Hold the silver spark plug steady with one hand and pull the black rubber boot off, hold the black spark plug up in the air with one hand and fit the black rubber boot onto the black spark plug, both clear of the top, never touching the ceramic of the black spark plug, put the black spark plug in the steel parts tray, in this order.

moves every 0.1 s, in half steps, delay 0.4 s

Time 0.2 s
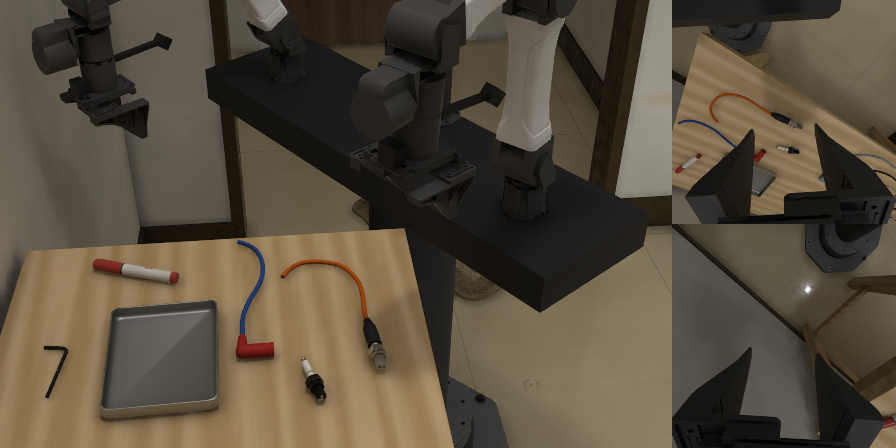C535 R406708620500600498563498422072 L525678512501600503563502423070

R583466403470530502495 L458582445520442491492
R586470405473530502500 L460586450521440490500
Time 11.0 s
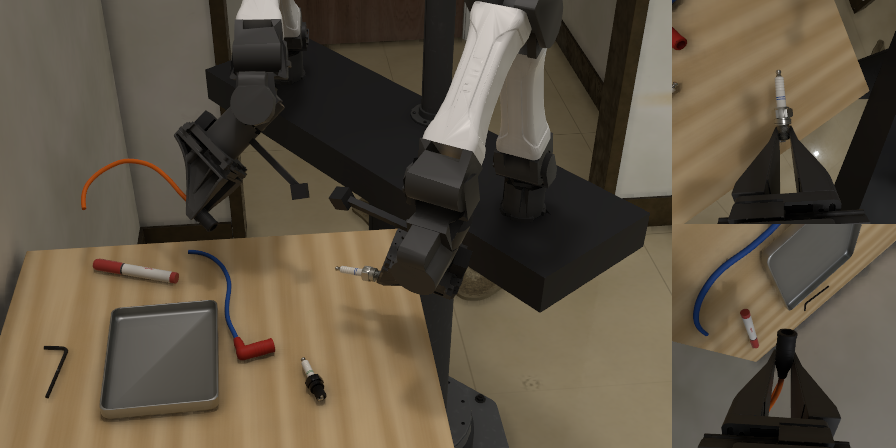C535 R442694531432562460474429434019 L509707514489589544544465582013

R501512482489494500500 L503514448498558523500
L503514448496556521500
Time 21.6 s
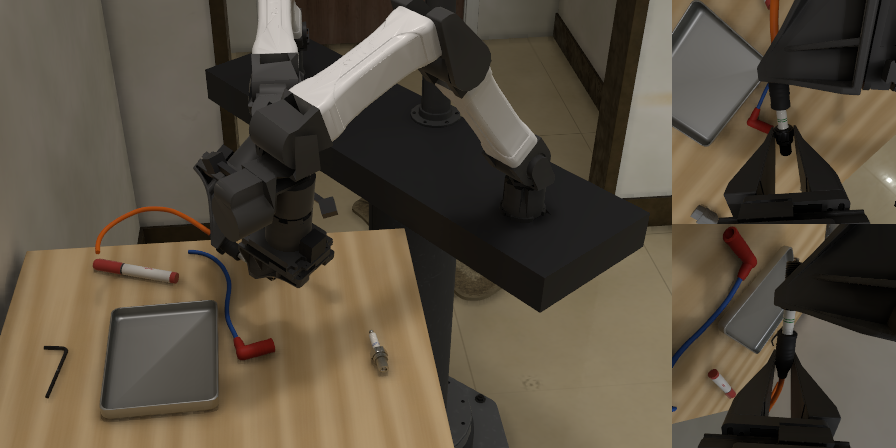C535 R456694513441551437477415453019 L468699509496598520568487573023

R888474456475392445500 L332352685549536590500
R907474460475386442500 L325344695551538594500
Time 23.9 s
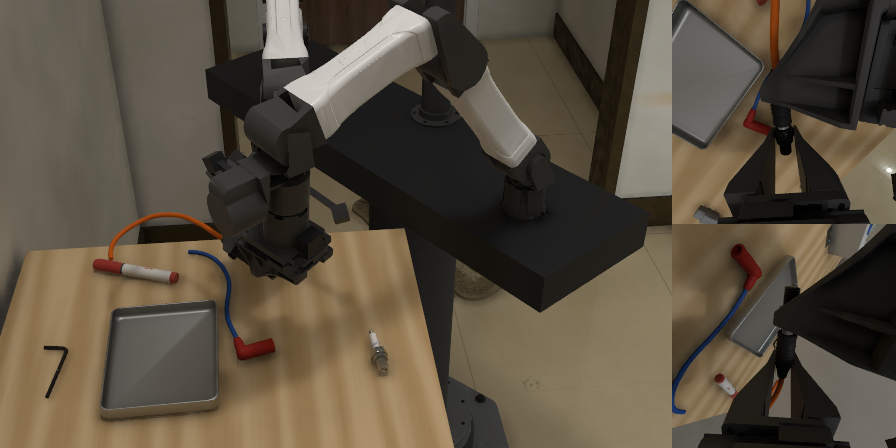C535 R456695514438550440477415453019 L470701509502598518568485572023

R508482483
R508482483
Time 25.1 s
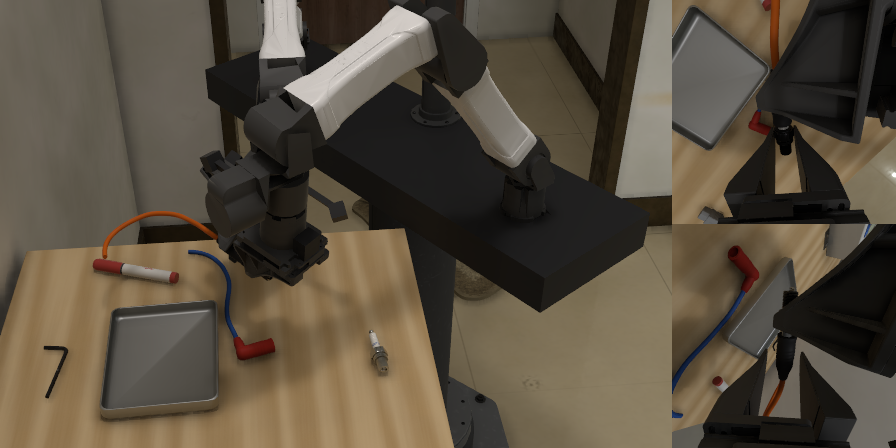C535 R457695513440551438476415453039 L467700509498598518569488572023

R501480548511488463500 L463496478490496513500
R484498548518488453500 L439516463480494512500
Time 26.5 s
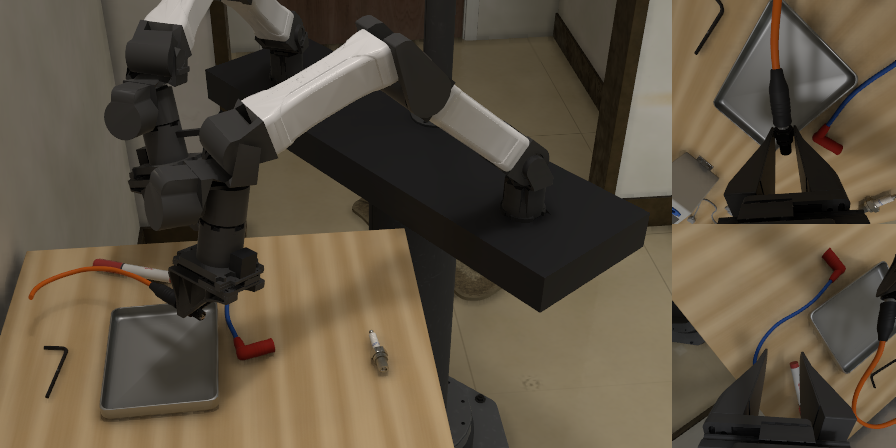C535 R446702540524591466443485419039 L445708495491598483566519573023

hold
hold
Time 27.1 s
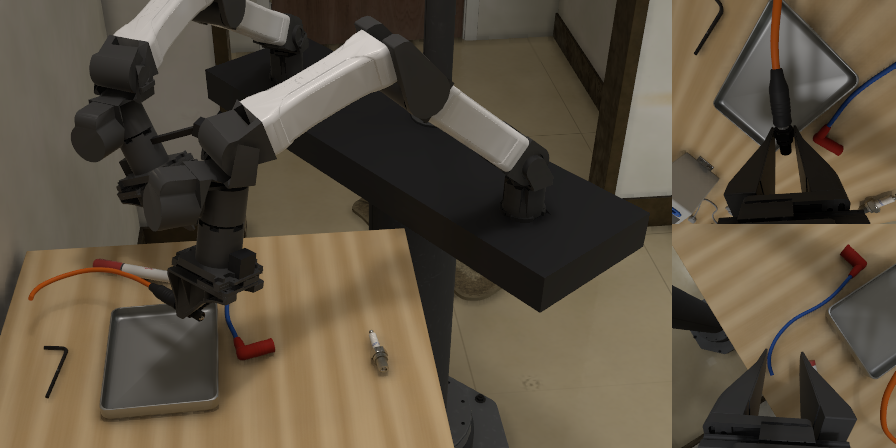C535 R444703544539588474445500417039 L445708496491598483566519572023

L473550496497504503500
L470532493496504507500
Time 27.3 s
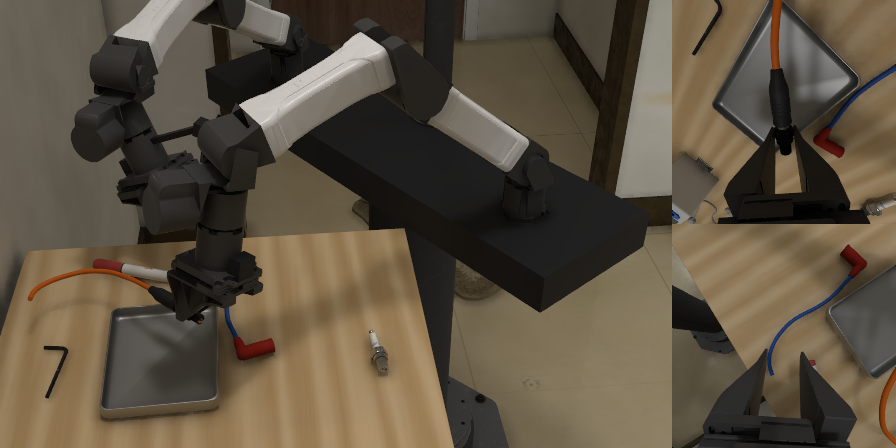C535 R444703544540588474445500417039 L444713495491598483567518572023

L473524491
L476522493
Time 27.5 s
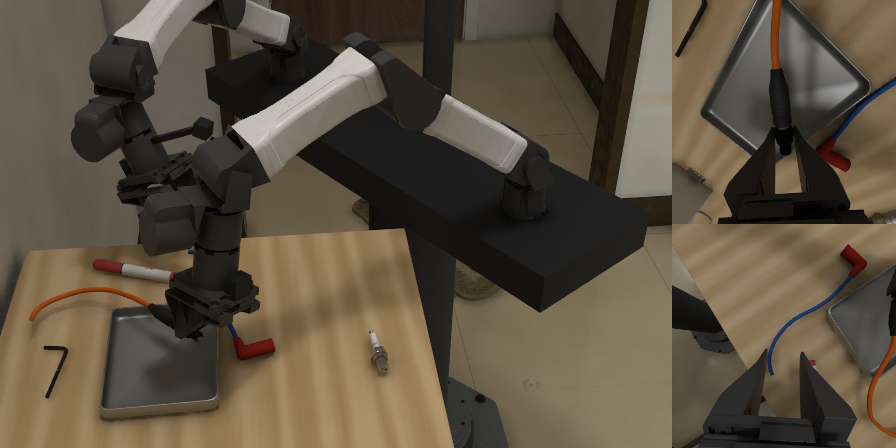C535 R444703544540588474445500417039 L443720495494598484568516572023

L479518496
L483516497
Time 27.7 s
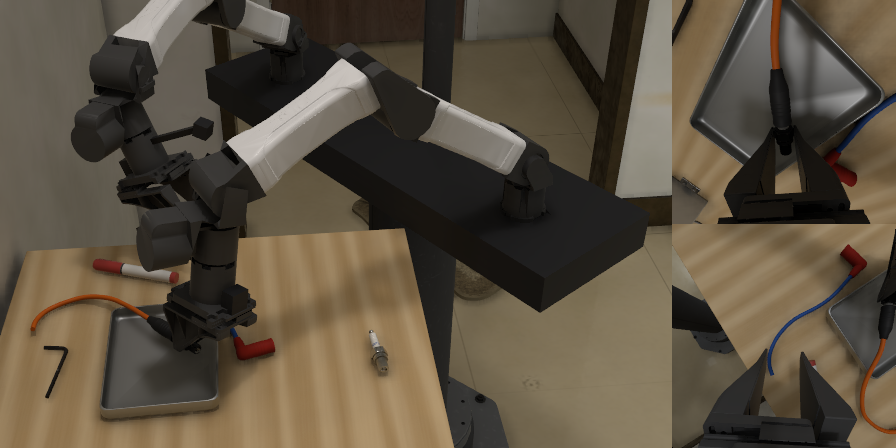C535 R444703544540588474445500417039 L441723495492598483568517571023

hold
hold
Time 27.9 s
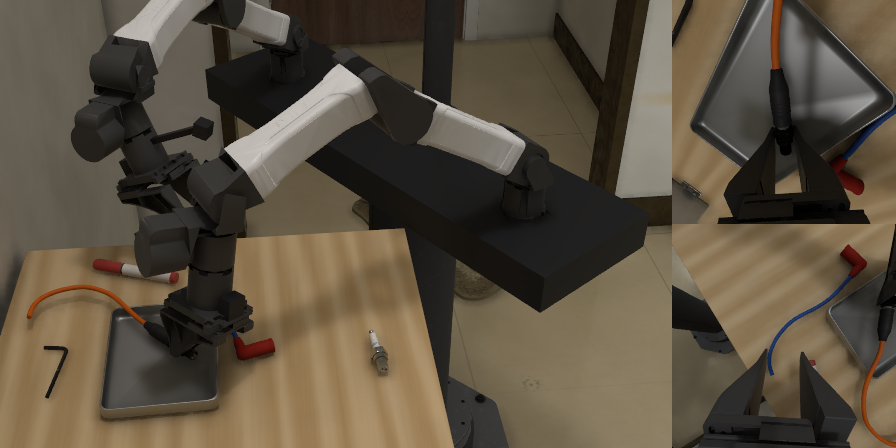C535 R444703544540588474445500417039 L440725494492598483568518571023

hold
hold
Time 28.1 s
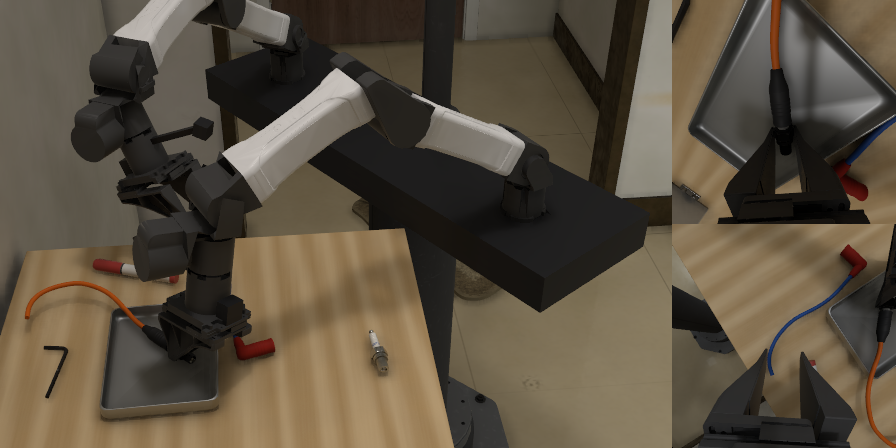C535 R444703544540588474445500417039 L440725494492598483568518571023

hold
hold
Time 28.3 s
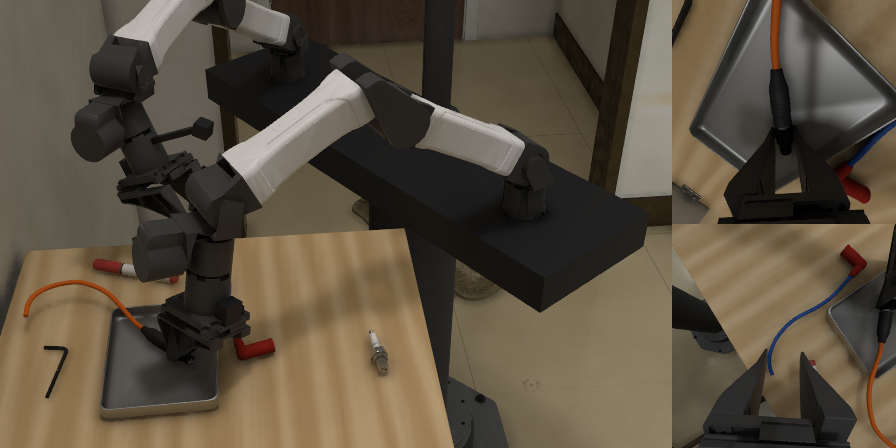C535 R444703544540588474445500417039 L439725494491598483568518571023

L489510500499502501517
hold
L492510503499502501500
L496514504
L496508507501502501500
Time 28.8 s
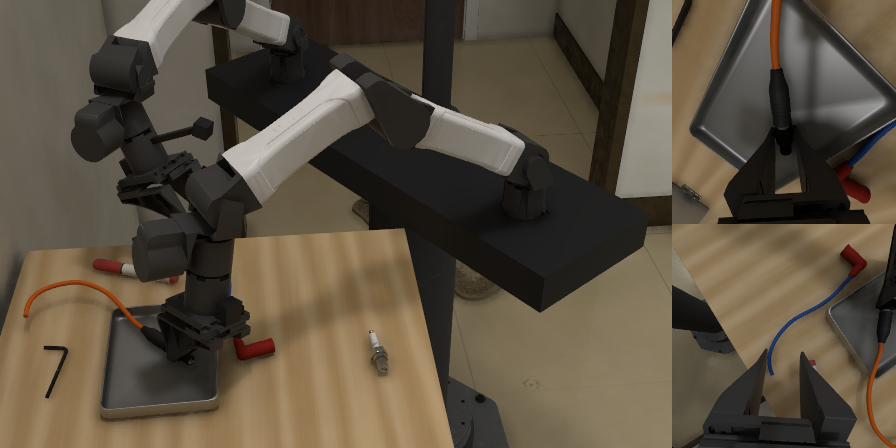C535 R444703544540588474445500417039 L439726494491598483568518571023

L493492510504502504500
L487470513503500508500
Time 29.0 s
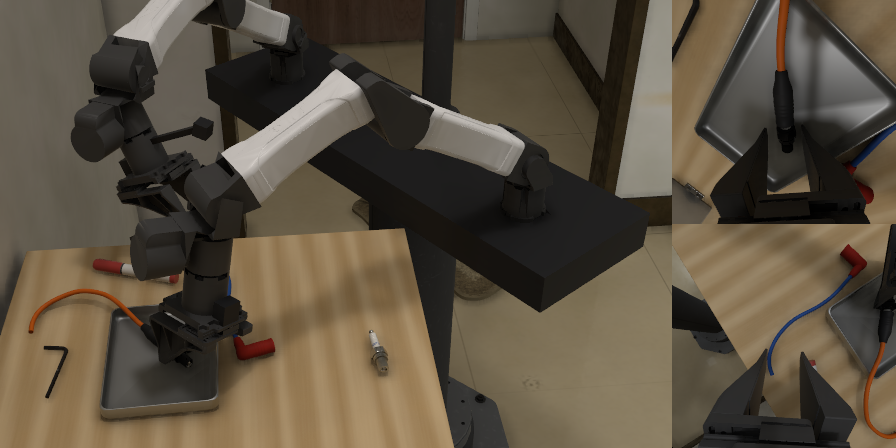C535 R444703544539588474445500417039 L438725493490598482567520571040

L485444510500500511500
L489420506497498514500
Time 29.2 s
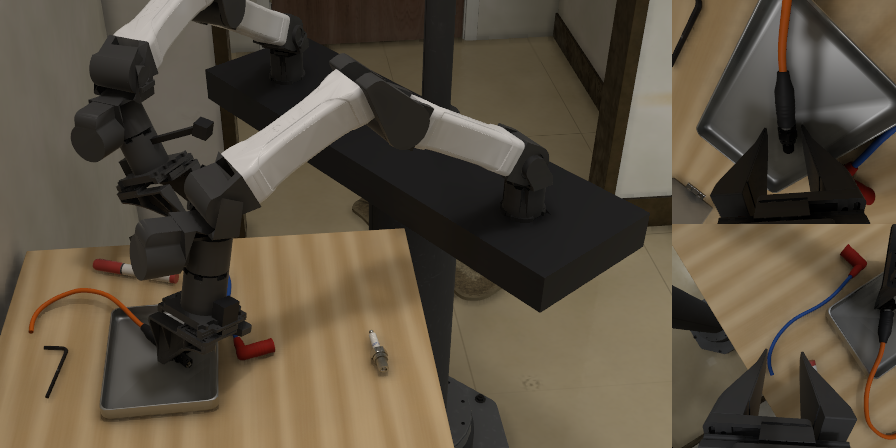C535 R444703544540588474445500417039 L438725493489598482567521571040

L500398508497498514500
L514388514499498510500
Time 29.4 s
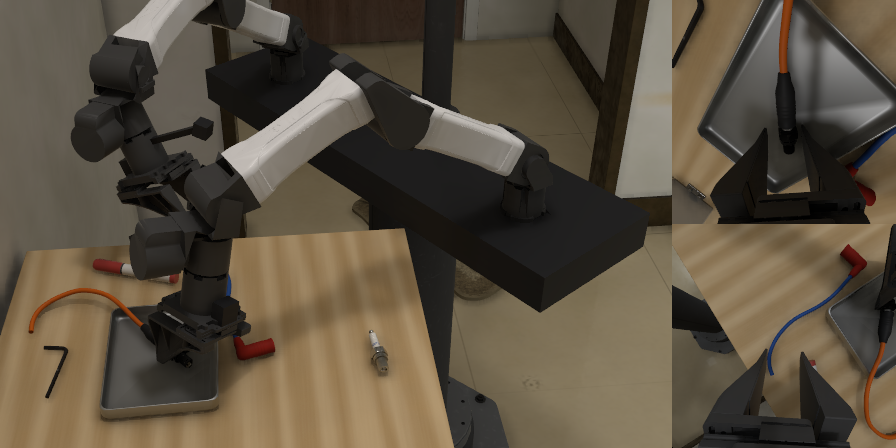C535 R444703544539588474445500417039 L438724494488598483567520571040

L526388522
L530398526
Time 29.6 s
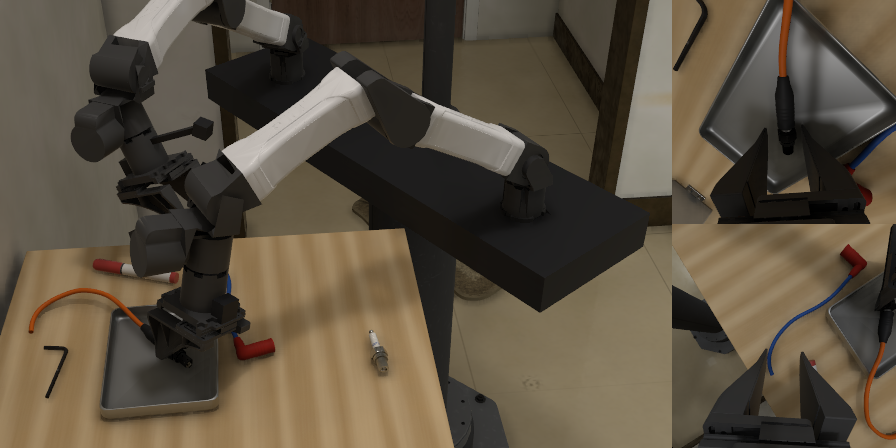C535 R444703544540588474445500417039 L437721494486598483567522571040

L523410519501498504500
L513430513500498506500
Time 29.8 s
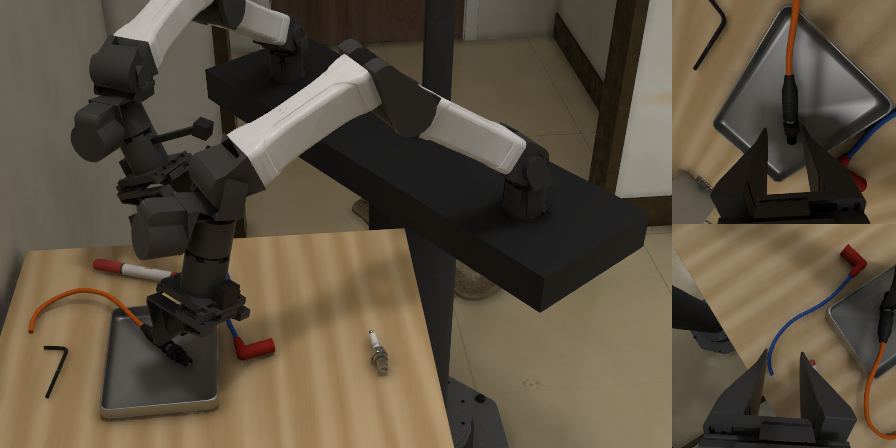C535 R444703544539588474445500417039 L437715494483597482565524572040

L503452511
L500466506
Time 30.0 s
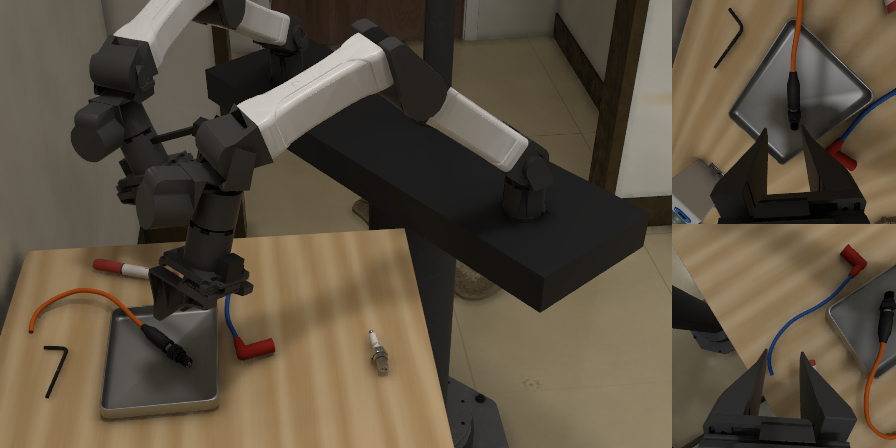C535 R444703544539588474445500417039 L440703496481597482565526571040

hold
hold
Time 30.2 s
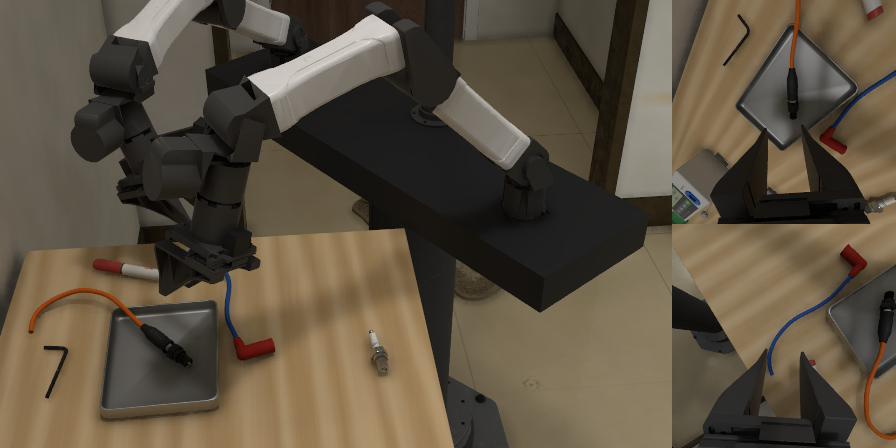C535 R444703544540588474445500417039 L442697497481597482565526572040

R507520501500500500500
R516534501501500501500
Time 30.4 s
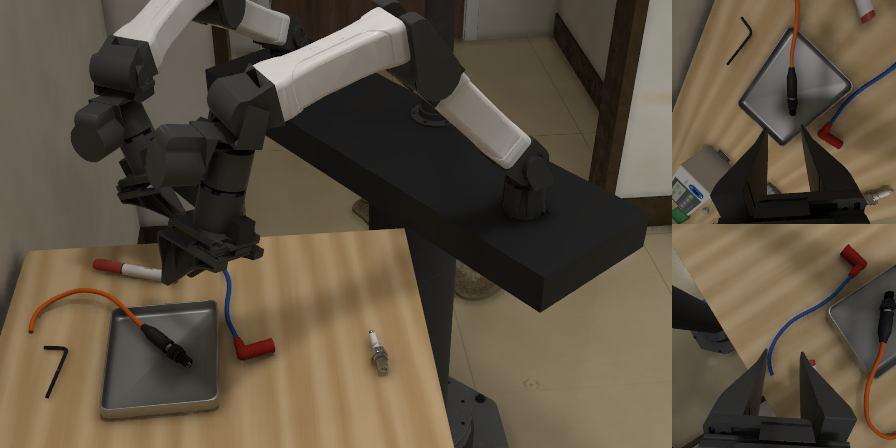C535 R444703544539588474445500417039 L443695498481597482565526572040

R520552505503502503500
R527552504503500503500
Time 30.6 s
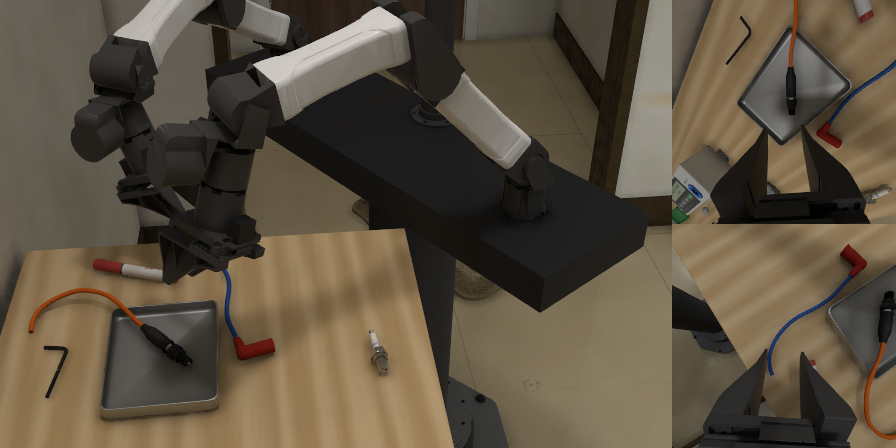C535 R444703544539588474445500417039 L443695498482597482565526572040

R528556502504498501500
R521554501504498501500
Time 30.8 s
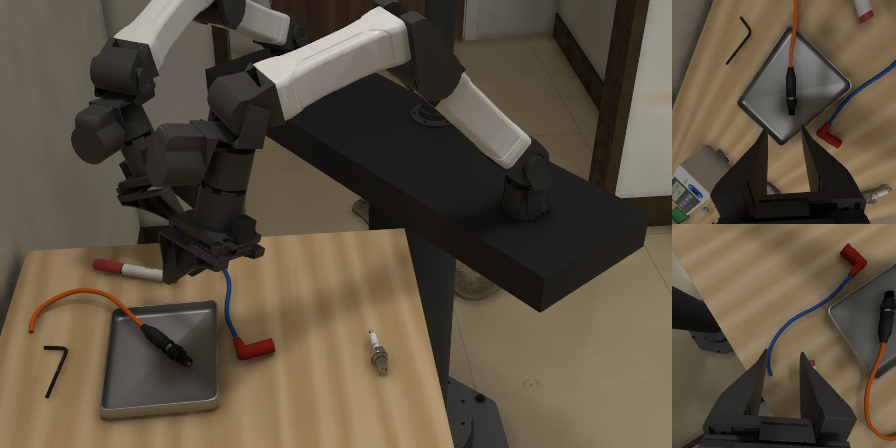C535 R445707544539588474444500417039 L443695498482597482565526572040

R513556501
R507560507
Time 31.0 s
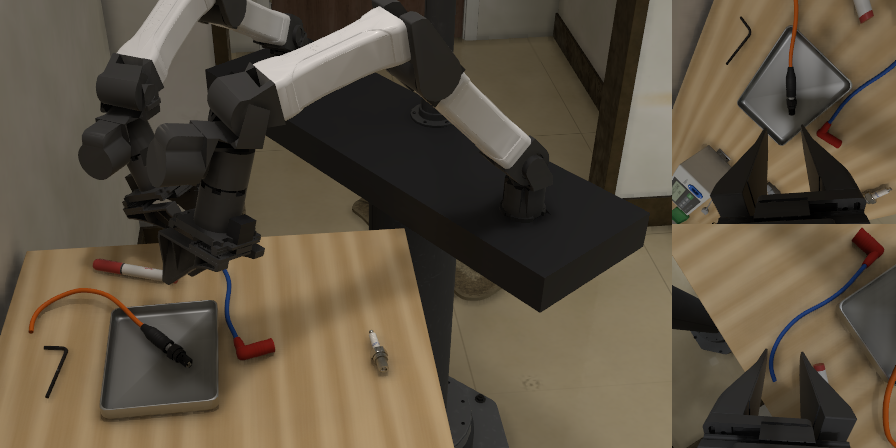C535 R447714545539589476444502417039 L443695498482597482565526572040

R507556510
R507546510
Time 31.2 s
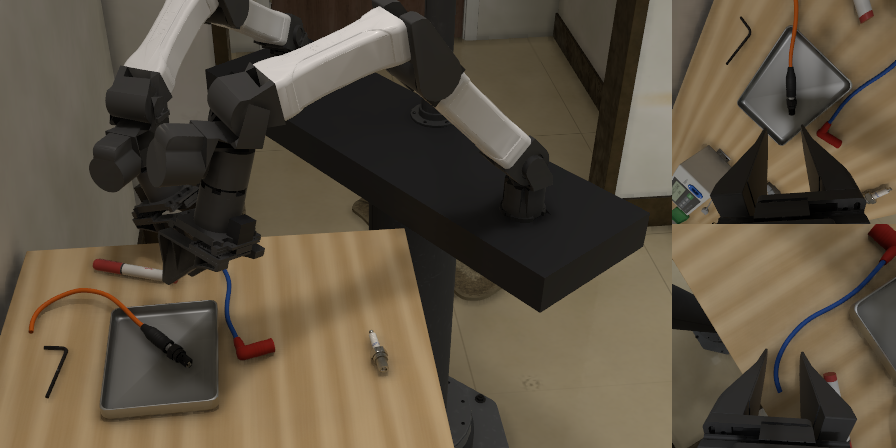C535 R449717545539589476445502416039 L443695498482597482565526572040

R506534508
hold
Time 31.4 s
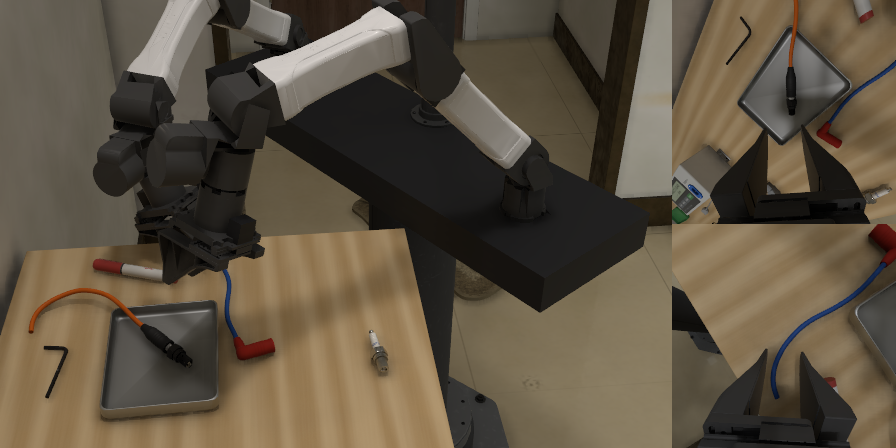C535 R449720544539589475445500416039 L443695498482597482565526572040

hold
hold
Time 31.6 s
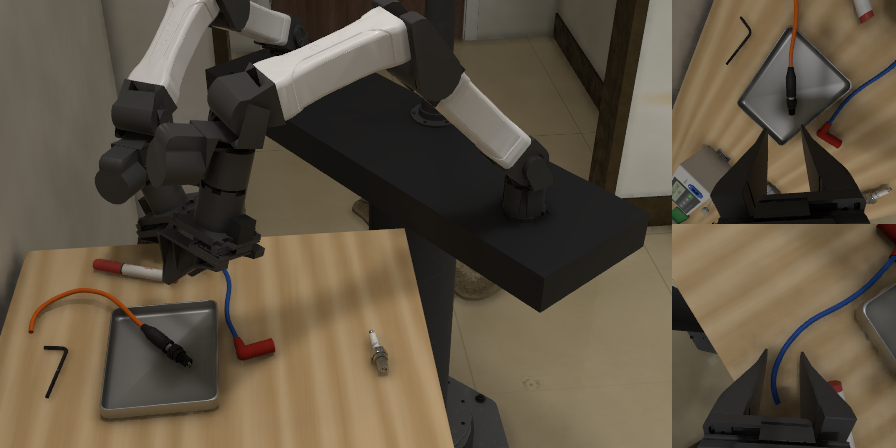C535 R449723545539589476445502416039 L443695498482597482565526572040

R510508501501502501500
R518496501499502504500
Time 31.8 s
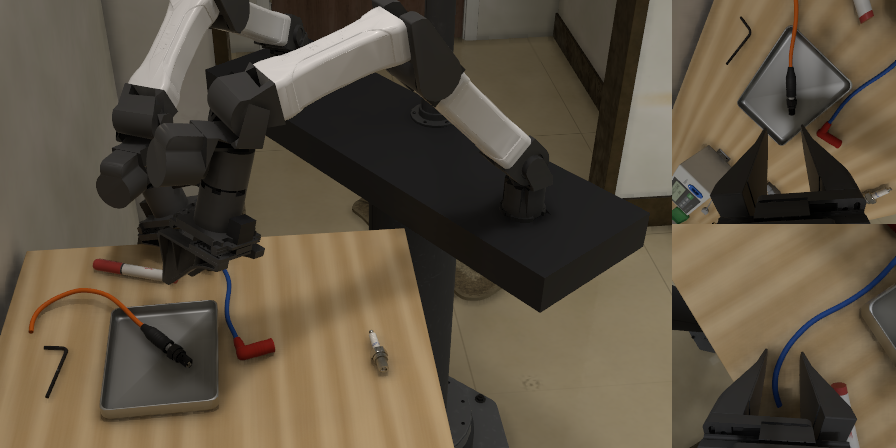C535 R449723545539589476445502416039 L443695498482597482565526572040

R534494505
R547496509
R557496510
R560494510
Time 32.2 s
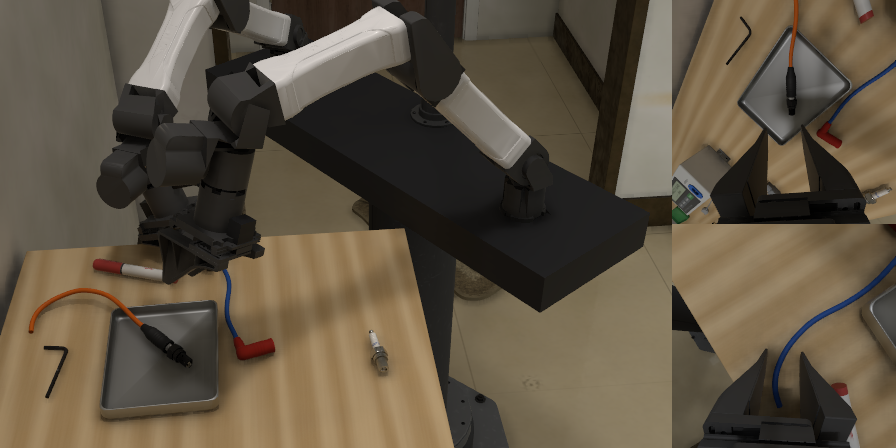C535 R450723545539589476444502417039 L443695498482597482565526572040

R558490512500498500500
R543482514
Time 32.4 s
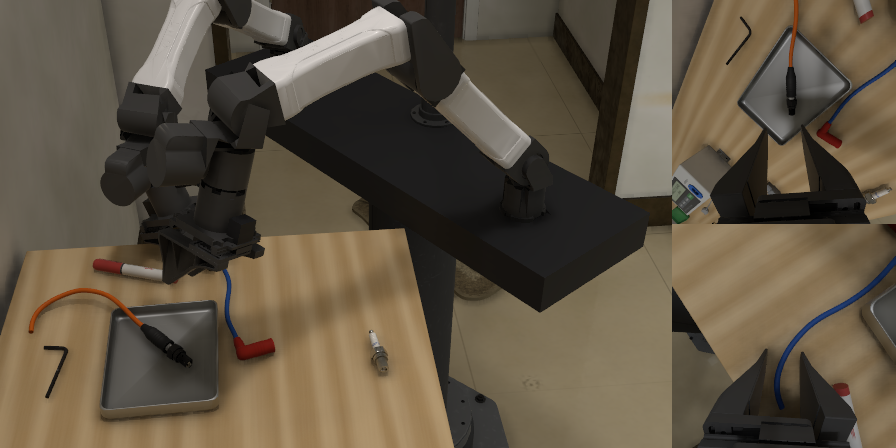C535 R452723545537589475443501418039 L443695498482597482565526572040

R520454514499500501500
R499424513497498503500
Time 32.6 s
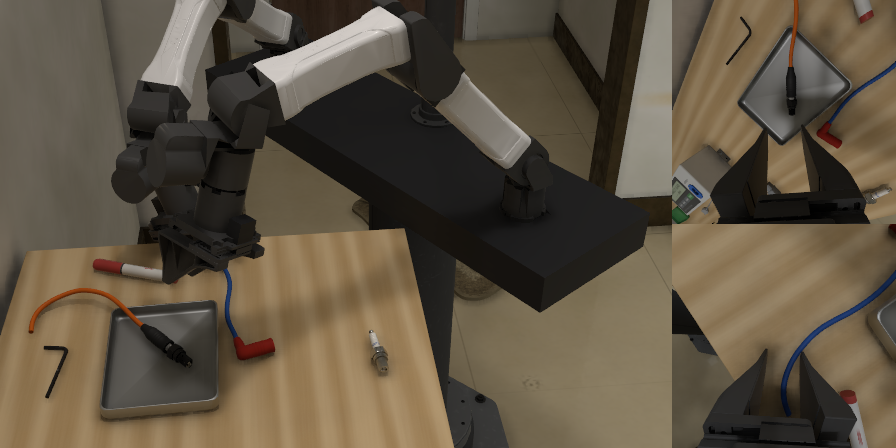C535 R455723546537589475443500418039 L443695498482597482565526572040

R490400513
R485394513
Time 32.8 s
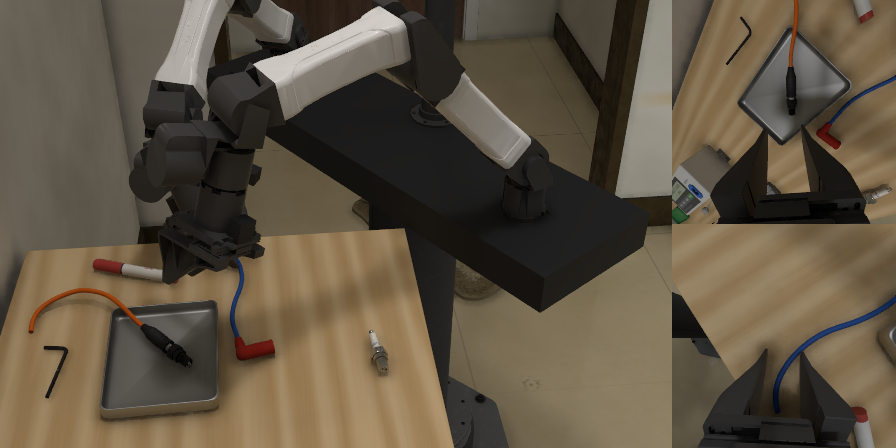C535 R460723547538589475444501417039 L443695498482597482565526572040

R480406506
R483428500
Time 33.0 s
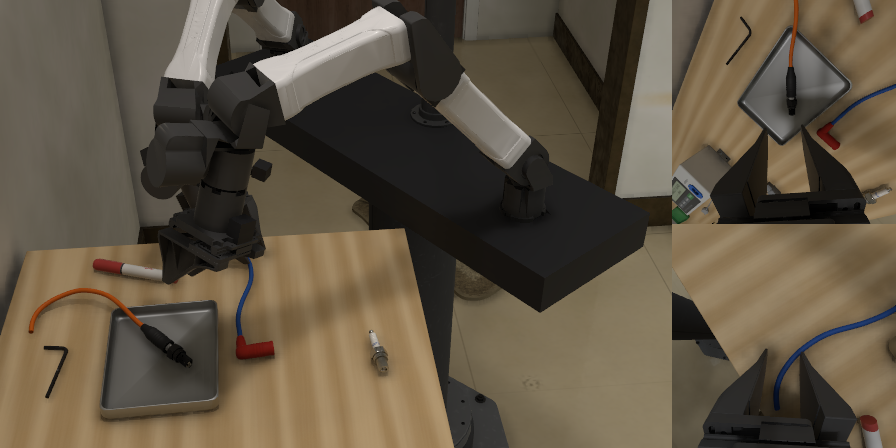C535 R463721548539589476444502417039 L443695498482597482565526572040

R487452499
hold
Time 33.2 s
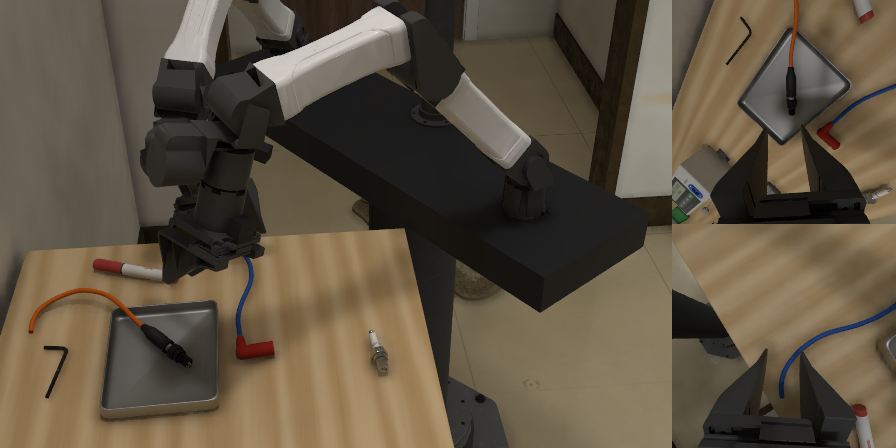C535 R463713550539589477445502416039 L443695498481597482565526572040

R493476496493500502500
hold
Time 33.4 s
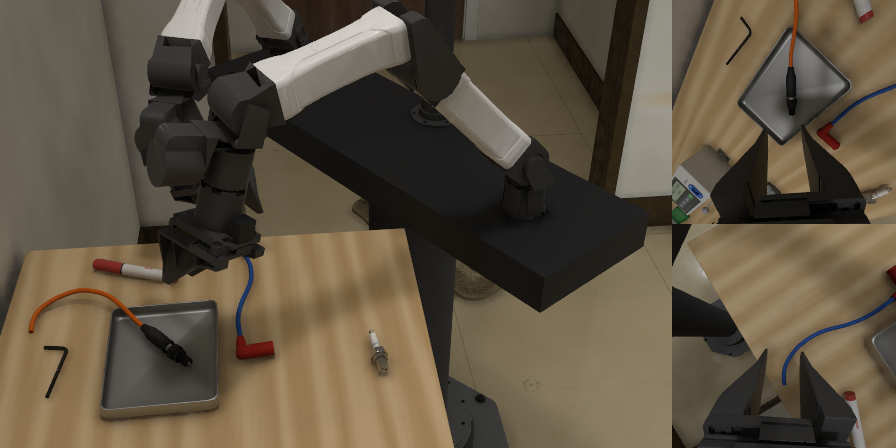C535 R462706551539589477445502416039 L443695498482597482565526572040

hold
hold
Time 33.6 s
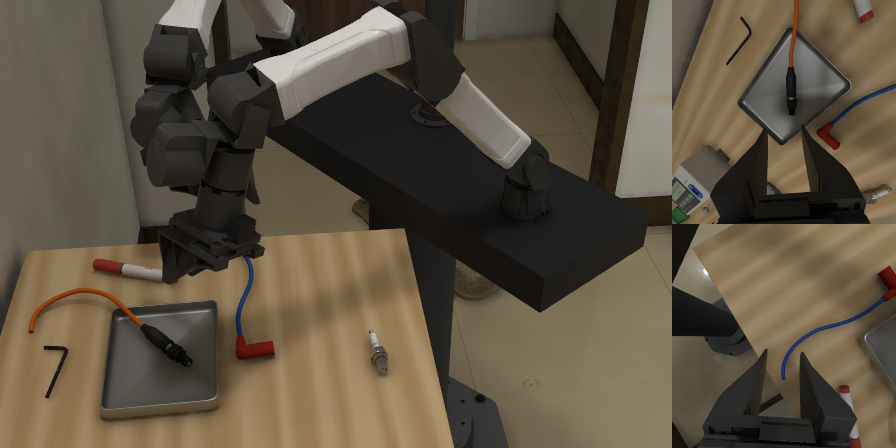C535 R461703552539589477445502416039 L443695498481597482565526572040

hold
hold
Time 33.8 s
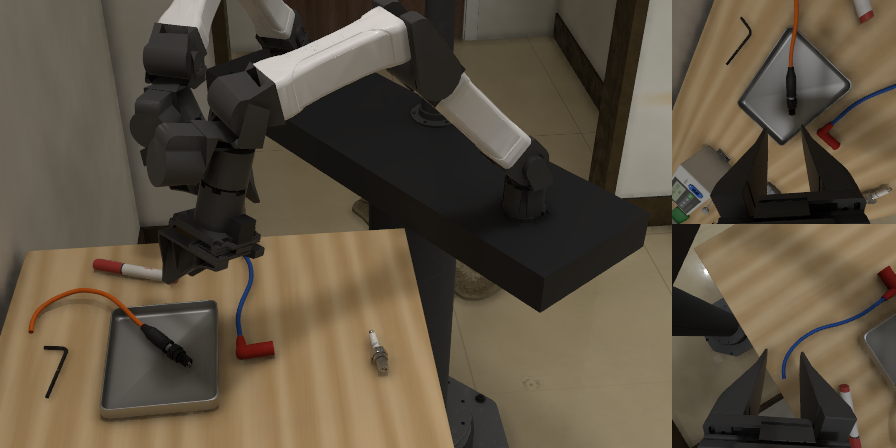C535 R461703552539589477445502417039 L443695498481597482565526572040

hold
hold
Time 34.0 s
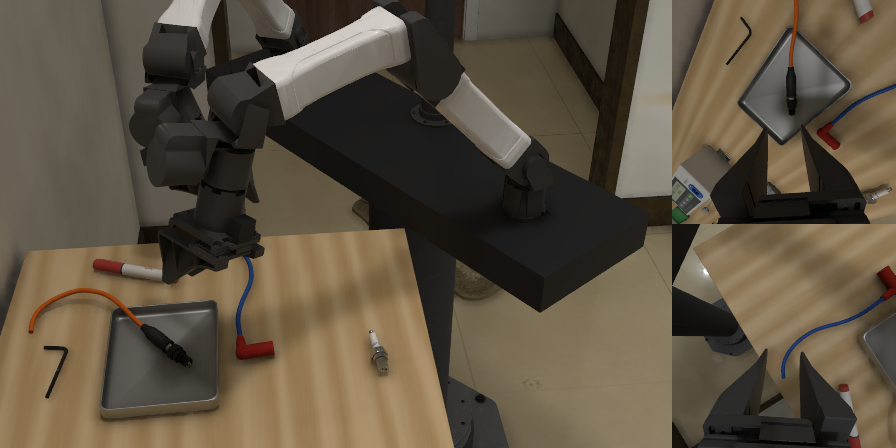C535 R461703552539589477445502417039 L443695498481597482565526572040

hold
hold
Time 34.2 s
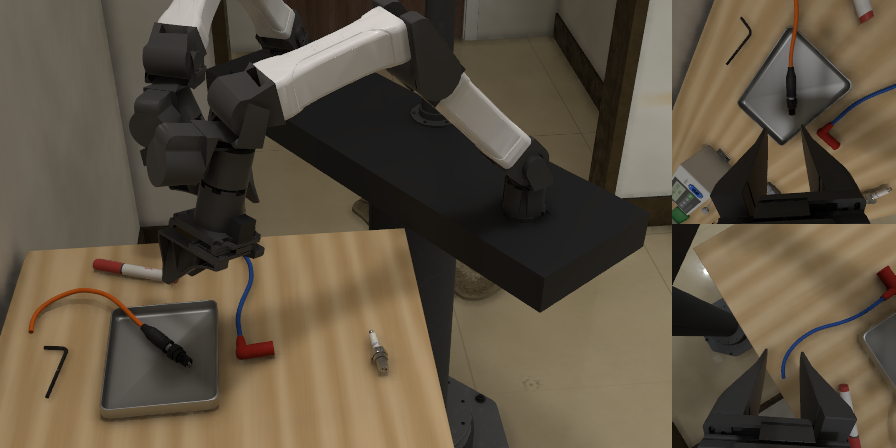C535 R461703552539589477445502417039 L443695498481597482565526572040

hold
hold
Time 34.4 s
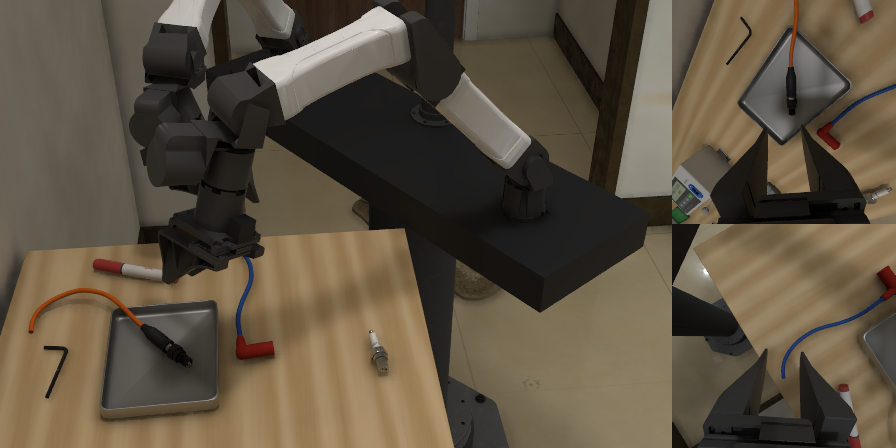C535 R461703552539589477445502417039 L443695498481597482565526572040

done
